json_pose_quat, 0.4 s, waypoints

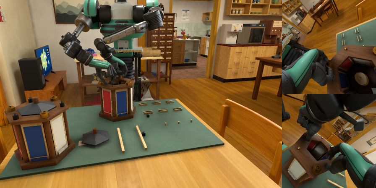R 502 -46 212, -4 24 -97, -20 95 25, 15, tips 15 32 124, 24 62 125, 6 62 125, -10 40 66, -21 39 60. L 362 -3 193, 0 0 -100, 63 -78 0, 12, tips 18 -28 107, 18 -66 109, 7 -45 62, -10 -43 56, -22 -42 51. Base. Camera 1404 96 468, -94 2 -34, 2 100 0
{"right": {"position": [0.502, -0.046, 0.212], "rotation": [0.009, 0.100, -0.987, -0.125], "gripper": 0.015, "thumb": [0.015, 0.032, 0.124], "index": [0.024, 0.062, 0.125], "middle": [0.006, 0.062, 0.125], "ring": [-0.010, 0.040, 0.066], "little": [-0.021, 0.039, 0.060]}, "left": {"position": [0.362, -0.003, 0.193], "rotation": [0.000, -0.943, -0.332, 0.000], "gripper": 0.012, "thumb": [0.018, -0.028, 0.107], "index": [0.018, -0.066, 0.109], "middle": [0.007, -0.045, 0.062], "ring": [-0.010, -0.043, 0.056], "little": [-0.022, -0.042, 0.051]}, "base": [0.000, 0.000, 0.000]}

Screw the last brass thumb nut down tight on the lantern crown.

{"right": {"position": [0.502, -0.047, 0.203], "rotation": [0.012, 0.099, -0.987, -0.125], "gripper": 0.027, "thumb": [0.013, 0.020, 0.126], "index": [0.024, 0.062, 0.126], "ring": [-0.010, 0.041, 0.066]}, "left": {"position": [0.365, -0.004, 0.193], "rotation": [0.001, -0.729, -0.685, -0.001], "gripper": 0.020, "thumb": [0.018, -0.023, 0.107], "index": [0.016, -0.072, 0.108], "middle": [0.007, -0.044, 0.067], "ring": [-0.010, -0.041, 0.059], "little": [-0.022, -0.040, 0.053]}}
